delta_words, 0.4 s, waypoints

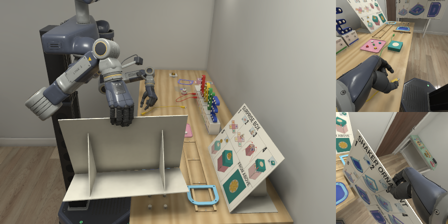R -127 446 752, -6 99 9, 51 11 -85, 0, tips 18 47 122, 20 59 125, 4 53 125, -12 49 119, -28 54 110. L -121 754 1453, -43 83 -36, -64 0 77, 16, tips 15 -25 125, 15 -68 125, 6 -44 74, -10 -40 66, -21 -39 60. Base. Camera 1667, 2 47 88, 100 -4 0

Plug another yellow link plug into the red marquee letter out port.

R up 1 tipaway 0t493529482i499472486m501490495r500498499l501499500 L up 31 near 1 tipaway 0t500499500i500500500m500500500r500500500l501500499 B500500500
